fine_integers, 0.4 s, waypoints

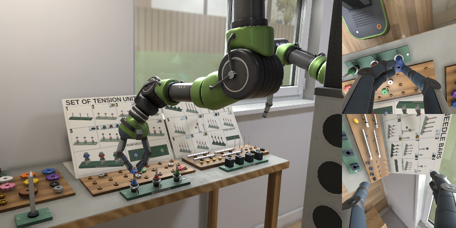R 457 -266 256, 69 -8 -72, 72 4 69, 126, tips 0 -75 146, 12 74 147, -12 74 147. L 381 319 98, 0 0 -100, 31 95 0, 11, tips 0 13 146, 12 -15 147, -12 -15 147. Base. Camera -420 669 423, 84 -50 -19, -51 -86 2
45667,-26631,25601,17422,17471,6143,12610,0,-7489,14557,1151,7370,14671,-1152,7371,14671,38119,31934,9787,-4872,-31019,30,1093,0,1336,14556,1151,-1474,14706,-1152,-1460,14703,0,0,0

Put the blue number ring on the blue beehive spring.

45665,-26635,25599,17422,17467,6154,12610,0,-7483,14560,1151,7360,14675,-1152,7360,14675,38003,31892,8836,-4973,-30927,-631,0,0,358,14145,1152,-715,14407,-1151,-699,14403,18,-11,-2
